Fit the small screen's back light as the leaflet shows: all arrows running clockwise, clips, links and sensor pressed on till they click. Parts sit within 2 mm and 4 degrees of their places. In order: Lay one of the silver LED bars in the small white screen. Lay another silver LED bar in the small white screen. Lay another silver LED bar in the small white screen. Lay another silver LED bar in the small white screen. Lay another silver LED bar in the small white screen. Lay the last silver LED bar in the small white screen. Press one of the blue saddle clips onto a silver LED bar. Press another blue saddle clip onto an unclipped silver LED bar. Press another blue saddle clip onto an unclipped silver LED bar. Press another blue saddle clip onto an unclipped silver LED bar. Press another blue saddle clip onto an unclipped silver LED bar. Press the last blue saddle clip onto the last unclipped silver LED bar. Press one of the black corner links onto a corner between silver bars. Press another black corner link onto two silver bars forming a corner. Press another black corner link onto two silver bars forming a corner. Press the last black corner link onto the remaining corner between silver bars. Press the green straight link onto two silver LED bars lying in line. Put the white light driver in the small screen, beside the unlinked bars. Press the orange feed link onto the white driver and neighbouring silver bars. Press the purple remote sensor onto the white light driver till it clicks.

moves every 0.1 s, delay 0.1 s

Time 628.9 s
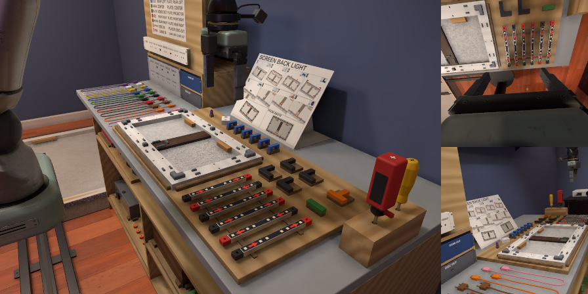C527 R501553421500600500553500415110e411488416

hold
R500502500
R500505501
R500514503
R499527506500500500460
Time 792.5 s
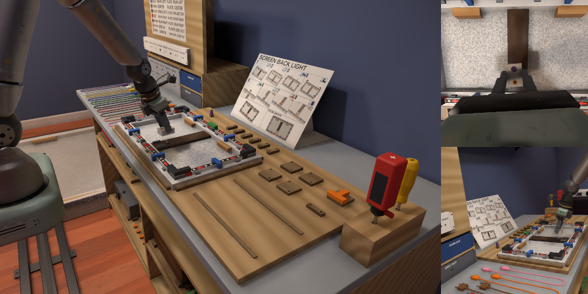C527 R451611501527594519559500419033e393487448

R492511493499503501500
R496509497
R499506499500501500500
hold
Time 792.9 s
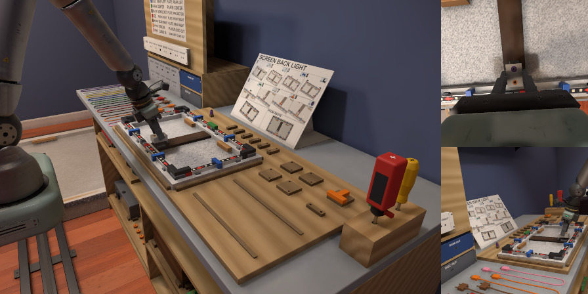C527 R446615497527595517554500416033e391487449

R500501500
hold
hold
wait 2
R500501500500499500500
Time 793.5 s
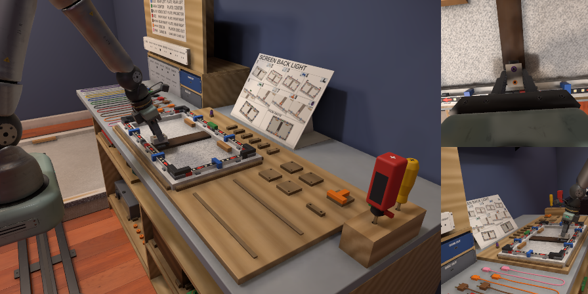C527 R446616497528594517553500415033e391487450

R499503500
R499505500
R499506500
R500505500
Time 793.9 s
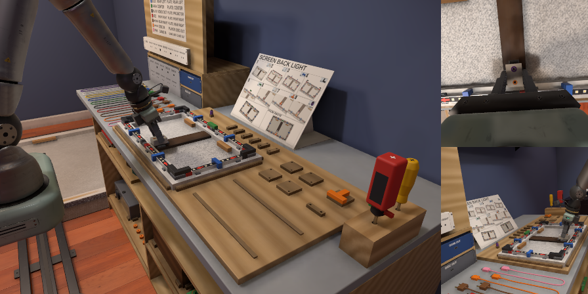C527 R446617497528594518554500416033e391488451

R500504500
hold
R500502500
hold
hold
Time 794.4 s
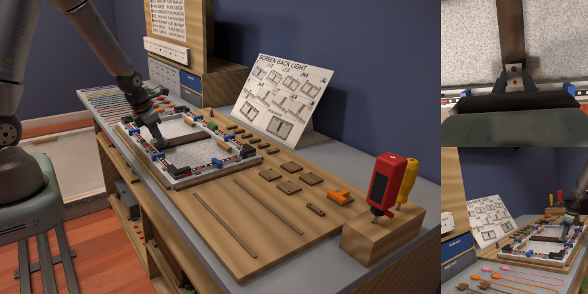C527 R446619497528594518554500416033e392489452

R500500500
hold
hold
hold
R500500500500500500511
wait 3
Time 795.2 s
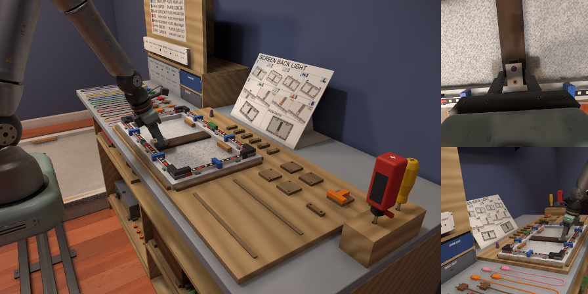C527 R446619497528594518554500416044e392489452

R500498500
R501493500
R504486498
R510480494
R520480488500500499500
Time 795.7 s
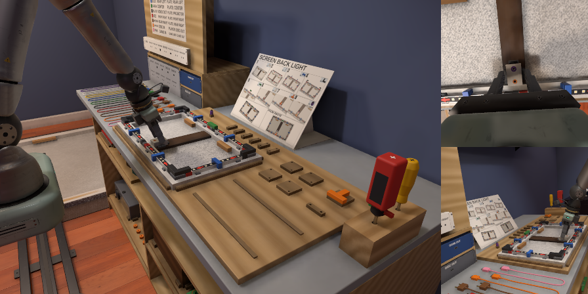C527 R447615497528594518554500416044e391487449

R534486479501500498500
R545492473
R551494469501500498500
R553494467501500498521
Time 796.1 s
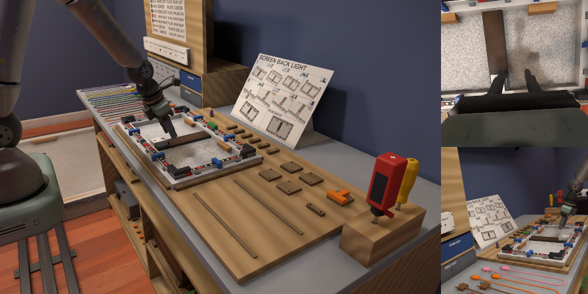C527 R461609488529594519554500416044e396486441

R554495466501501498500
R555496466501501498500
R554497467502500498500
R554497467502500498500
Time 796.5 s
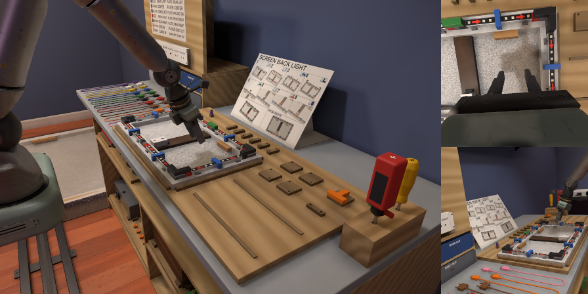C527 R485607474532593520553500415044e409488433

R554498467501500498500
R555499467501500497500
R555500466
R554500466501501498500
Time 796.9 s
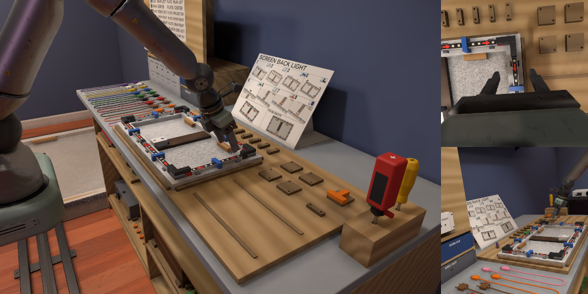C527 R509606460535591522554500416065e422495423

R554501467502501497500
R554502467
R554503467501500498500
R554503467501500497500
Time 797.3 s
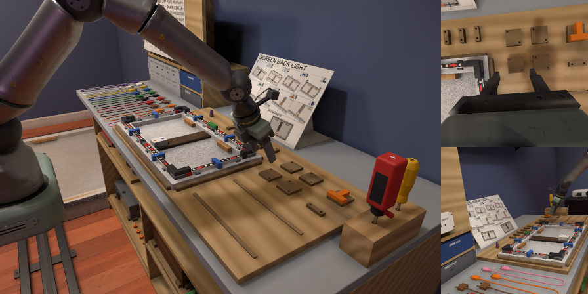C527 R533606445537590523553500415065e436506415

R554504466502500497500
R554505468
R552506469501501498500
R548507472501501497500
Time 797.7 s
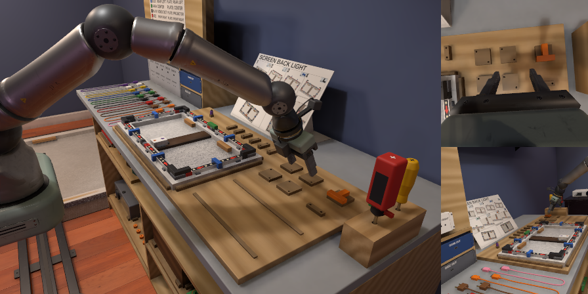C527 R557608430539588525553500415065e450523407

R539509476
R528511484501500498500
R516510492
R508508496
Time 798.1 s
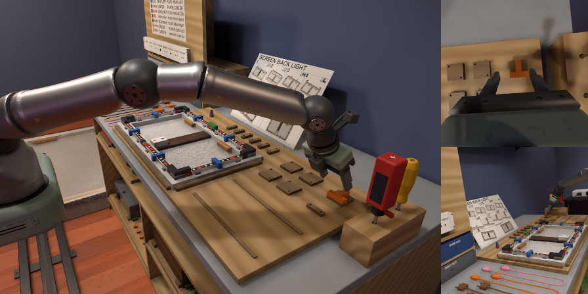C527 R574612420541587526553500415065e460547405

R504505499
R502503500
R500501500
hold
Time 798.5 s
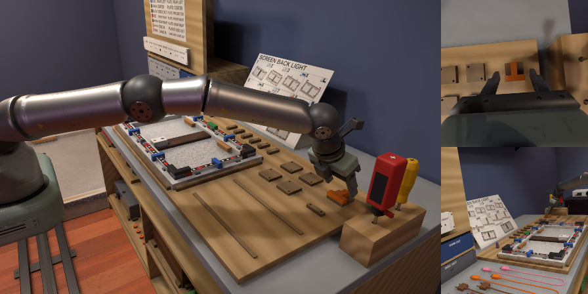C527 R576615419542587527553500415065e462552406

hold
hold
hold
R500503500
R500506500
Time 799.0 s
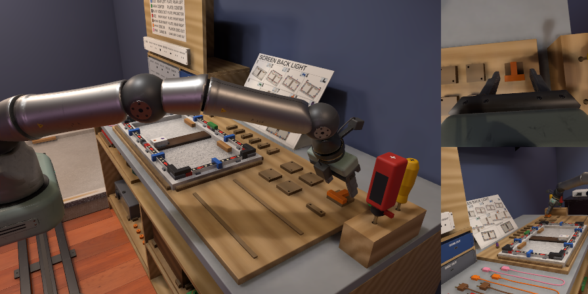C527 R576614419542587526553500415065e462552405

R500510501
R499511501
R499510501
R500507500
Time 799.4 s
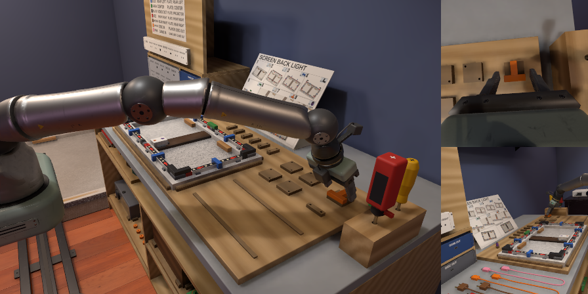C527 R576618419542587526553500415065e462553405

R500505500
R500503500
hold
R500501500500500500460
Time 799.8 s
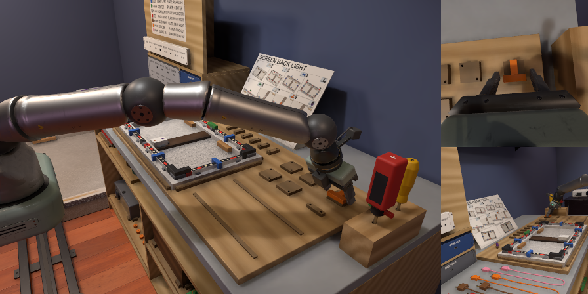C527 R576620419542587526553500415065e462554405

R500500500500500500460
R500500500500500500460
R500500500500500500490
R500500500500500500490
R500500500500500500490
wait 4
R500499500
R500496500
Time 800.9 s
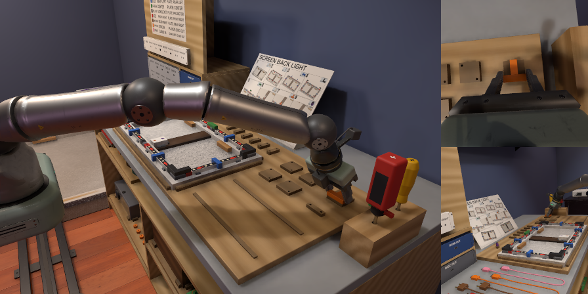C527 R576621419542587526553500415050e462554405

R500490500
R497484501
R489479506
R479478511
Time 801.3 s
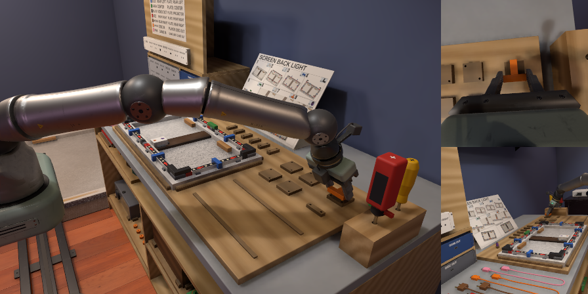C527 R575617419542587526553500415050e461551405

R466482518
R455488524
R447492528
R444495529
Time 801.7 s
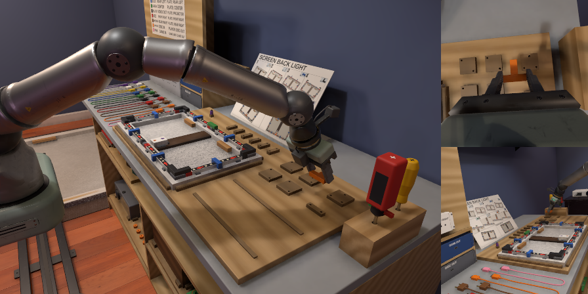C527 R562609427543586526553500415050e452527405

R443496530500499501500
R443496530
R443497530
R443498531
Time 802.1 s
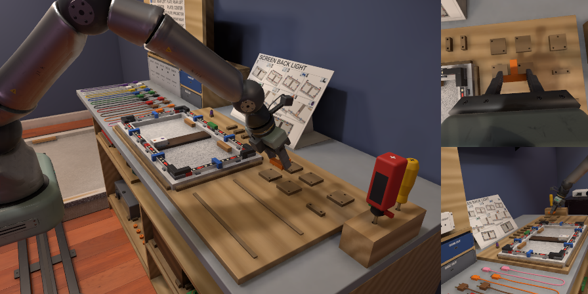C527 R537606439543586527553500415050e437507408

R444499531
R444499530
R444499529
R444500530
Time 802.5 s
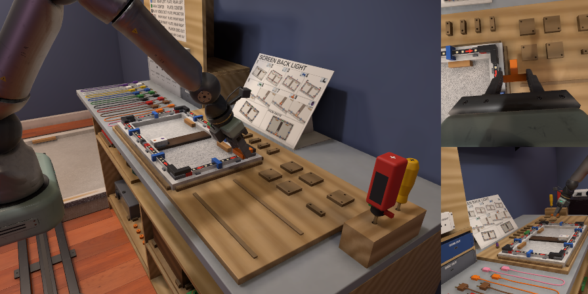C527 R512606453543586527553500415050e423495415

R444501530
R444502530
R444502530
R446503529
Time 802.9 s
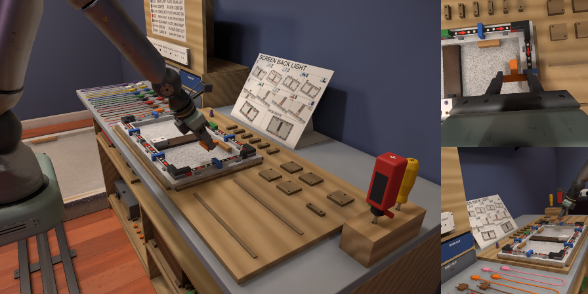C527 R487606465543586527553500415050e409487423

R454503524
R462502520
R466503519
R467503518
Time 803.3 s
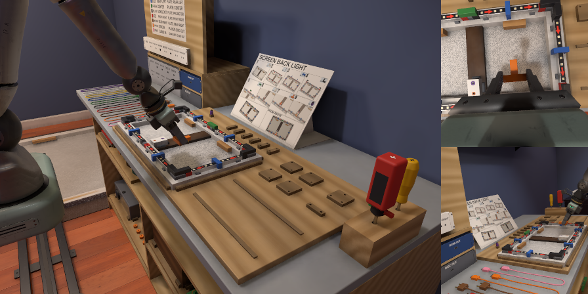C527 R466607476543586527553500415050e395483432

R469503517
R469503517
R469504517
R467504517
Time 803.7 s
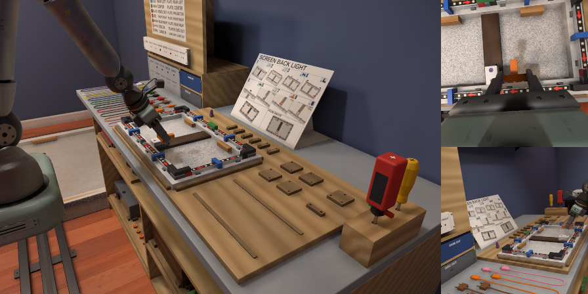C527 R452608484543586527553500415050e385482439

R469504517
R476505514
R485506509
R492505504
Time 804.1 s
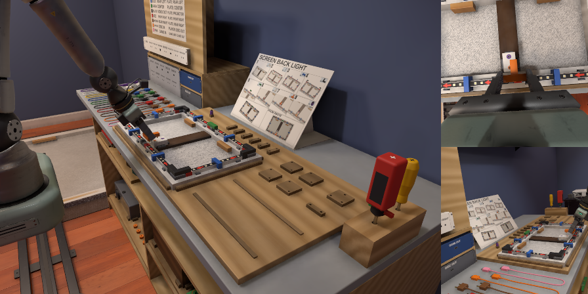C527 R439610490543587527553500415050e375483445

R496503502
R499502501
hold
R500501500
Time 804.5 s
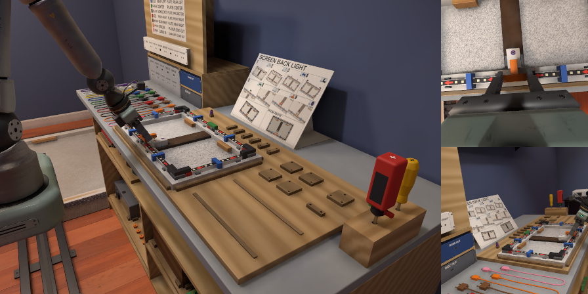C527 R437612491542587527553500415050e375484447

hold
hold
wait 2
R501501500
R501502500
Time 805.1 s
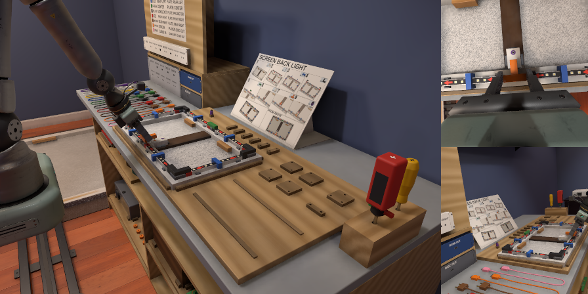C527 R437612491542587527553500415050e375484447

R501503500499500501500
R500505500
R500506500500500500500
R500506500
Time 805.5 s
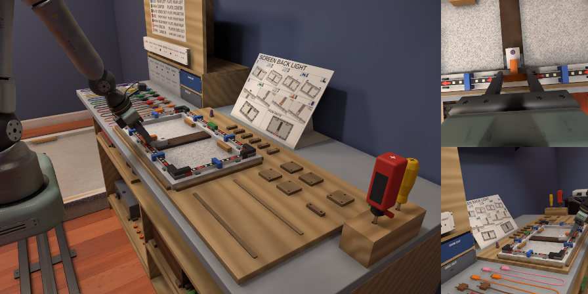C527 R437614491542587526553500415050e377484448

R500507500
R500508500
R500510500
hold
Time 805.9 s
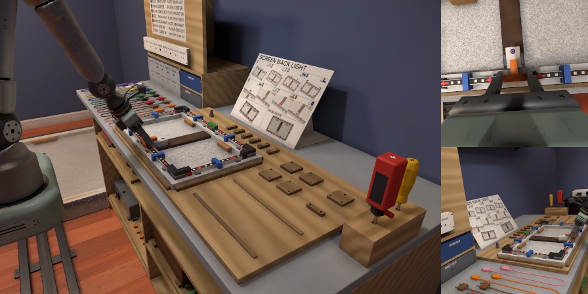C527 R437615491542587527553500415050e379485449

R500505500
R500501500
hold
R500500500
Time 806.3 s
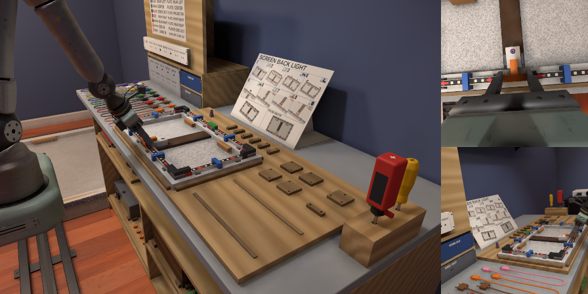C527 R437615491542587527553500415050e378485448

hold
hold
R500500500500500501511
hold
hold
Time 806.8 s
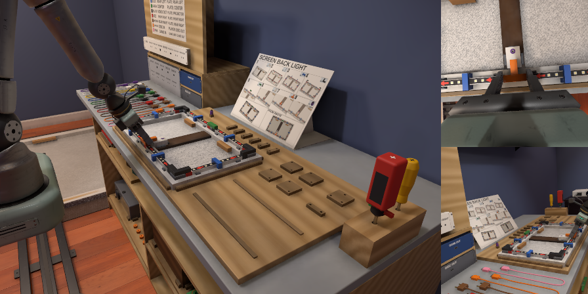C527 R437615491542587527553500415055e379485448

hold
R500499500
R501493501
R504487505499500500500
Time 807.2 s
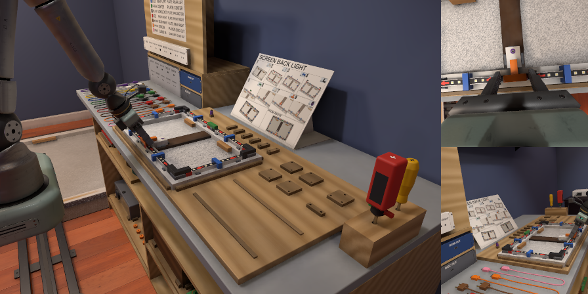C527 R437615491542587527553501415061e379484448

R509484515499499500500
R516484526499498501500
R525487538498498502500
R531491547498497503467
